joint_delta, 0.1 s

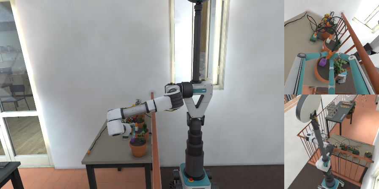R joints 101 1 101 85 25 102 19, 281 -509 189, -84 22 -50, 25 97 2, 6, tips 0 -20 197, 3 2 199, -3 2 200. Torso joints 336. Base. Camera 1339 -369 746, -96 -6 -27, -4 100 -6

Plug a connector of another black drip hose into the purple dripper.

R500500500500500500500540t500527491i462478476m539478475 B500500500
